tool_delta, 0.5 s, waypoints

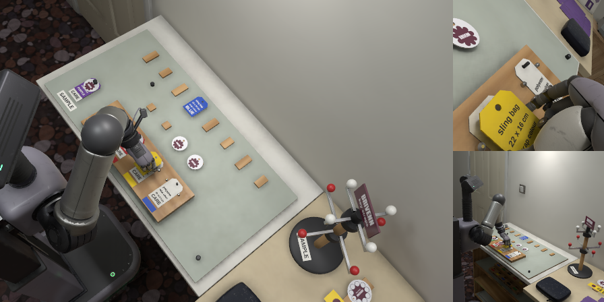R -111 1254 525, 8 100 6, 63 -1 -77, 34, tips 12 6 104, 12 70 105, 5 37 60, -8 34 53. Base. Camera 1314, 10 90 42, 99 -11 0

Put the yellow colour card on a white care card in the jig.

R501503516500500500496t500503500i500497500m500500500r500500500 B500500500
